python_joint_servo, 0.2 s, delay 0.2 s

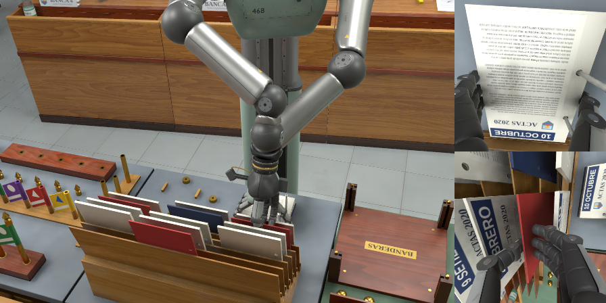R joints 98 7 -125 69 -59 2 -5, 687 -107 237, 28 -11 -95, -89 34 -30, 6, tips 0 -14 145, 23 12 146, 0 10 147, -23 11 146. L joints 65 -9 -110 54 -63 -9 42, 464 -84 27, -4 -3 -100, 38 93 -4, 126, tips 0 83 140, 23 -81 142, 0 -81 142, -23 -80 143. Torso joints 889. Base. Camera 1560 -166 1165, -78 -1 -62, 4 100 -6
right.servo_j([1.714, 0.130, -2.186, 1.202, -1.029, 0.027, -0.079])
right.gripper.move(0.006)
right.move_thumb(0.000, -0.014, 0.145)
right.move_index(0.023, 0.012, 0.146)
right.move_middle(0.000, 0.010, 0.147)
right.move_ring(-0.023, 0.011, 0.146)
left.servo_j([1.128, -0.153, -1.915, 0.945, -1.091, -0.155, 0.737])
left.gripper.move(0.126)
left.move_thumb(0.000, 0.083, 0.140)
left.move_index(0.023, -0.081, 0.142)
left.move_middle(0.000, -0.081, 0.142)
left.move_ring(-0.023, -0.080, 0.143)
torso.move(0.889)
base.move(0.000, 0.000, 0.000)

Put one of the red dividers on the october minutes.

right.servo_j([1.714, 0.130, -2.187, 1.201, -1.028, 0.028, -0.080])
right.gripper.move(0.005)
right.move_index(0.023, 0.006, 0.146)
right.move_middle(0.000, 0.009, 0.146)
right.move_ring(-0.023, 0.005, 0.146)
left.servo_j([1.123, -0.155, -1.918, 0.938, -1.084, -0.156, 0.733])
left.move_thumb(0.000, 0.084, 0.139)
left.move_index(0.023, -0.083, 0.141)
left.move_middle(0.000, -0.083, 0.141)
left.move_ring(-0.023, -0.082, 0.141)
